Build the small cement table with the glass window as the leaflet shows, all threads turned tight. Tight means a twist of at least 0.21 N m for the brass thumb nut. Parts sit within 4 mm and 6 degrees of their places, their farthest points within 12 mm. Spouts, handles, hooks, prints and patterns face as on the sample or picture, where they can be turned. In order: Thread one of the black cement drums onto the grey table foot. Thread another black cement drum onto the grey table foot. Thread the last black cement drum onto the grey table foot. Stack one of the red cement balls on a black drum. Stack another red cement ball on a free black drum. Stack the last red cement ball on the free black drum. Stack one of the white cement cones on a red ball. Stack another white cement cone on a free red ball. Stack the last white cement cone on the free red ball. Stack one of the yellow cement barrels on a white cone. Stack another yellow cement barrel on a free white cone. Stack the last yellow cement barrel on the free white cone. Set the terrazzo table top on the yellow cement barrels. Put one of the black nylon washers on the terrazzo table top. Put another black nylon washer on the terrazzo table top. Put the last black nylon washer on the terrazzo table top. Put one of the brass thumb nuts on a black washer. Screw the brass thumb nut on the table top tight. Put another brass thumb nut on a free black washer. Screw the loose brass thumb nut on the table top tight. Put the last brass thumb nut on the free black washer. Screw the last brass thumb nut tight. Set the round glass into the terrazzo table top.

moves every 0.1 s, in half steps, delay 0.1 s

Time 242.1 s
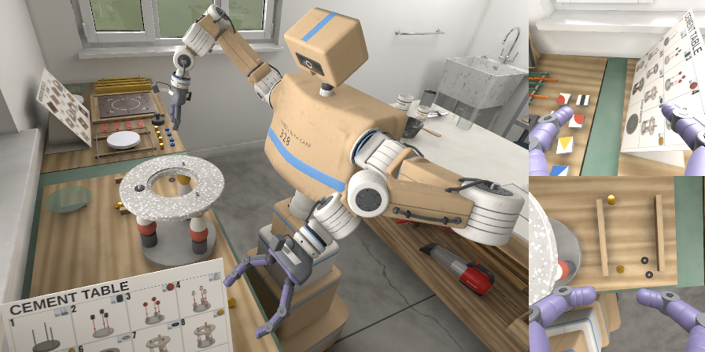C536 R435633499478597495475500597038t500472630i500527630e469559554 L495634329429558460451500587098t500558646i500443646e597585342

B513523460
B509517471
B506510483
hold
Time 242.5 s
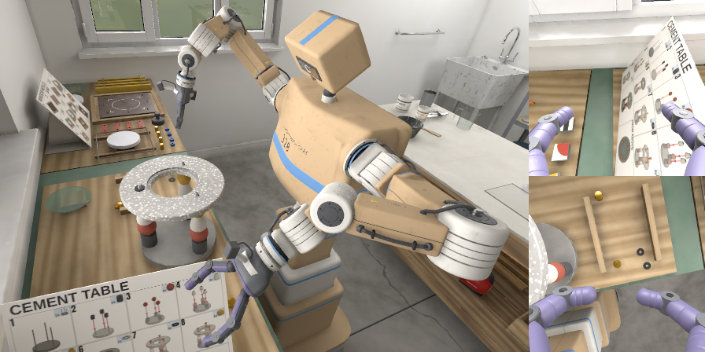C536 R438633501477597497484500599038t500472630i500527630e476559553 L482634327426558467459500591098t500558646i500443646e585585331

hold
hold
hold
hold
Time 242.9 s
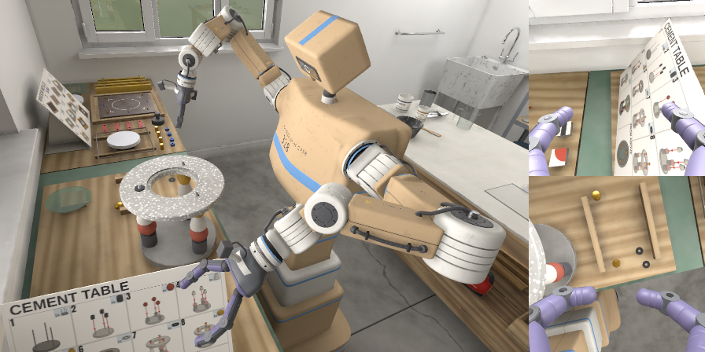C536 R438633502477597497484500599038t500472630i500527630e476559553 L482633327426558467460500591098t500558646i500443646e585585330

hold
hold
hold
hold
L501498502
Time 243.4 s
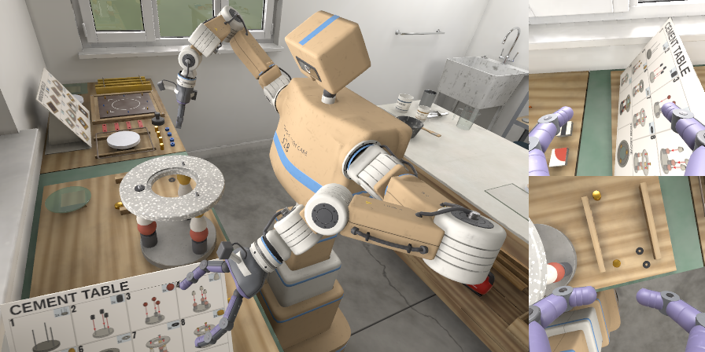C536 R438633502478597497484500599038t500472630i500527630e476559553 L482634327426558467459500591098t500558646i500443646e585585330

R501500502e493496498 Le496494498
Re490490497 Le496490498
Re490486497 L502498503e496486498
Re489486498 Le496484498
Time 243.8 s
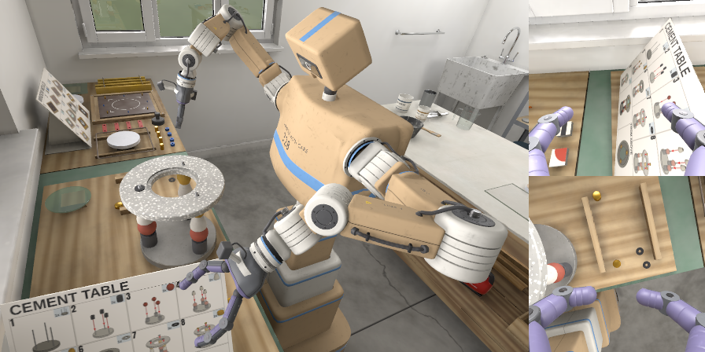C536 R438634502478597497484500599038t500472630i500527630e475557553 L482634327426558467459500591098t500558646i500443646e585583330

Re486484498 Le495482496
Re486482498 Le495480496
Re485478496 Le495478496
Re485476496 Le495476496
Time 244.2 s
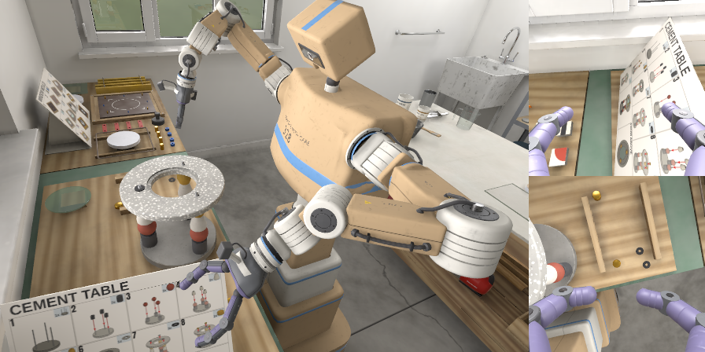C536 R438634502478597497484499599038t500472630i500527630e473553553 L482634327426558467459500591098t500558646i500443646e584579329

Re484478495 Le495476496
Re484480495 Le493476498
Re484478495 Le493476498
Re484478495 Le493476498
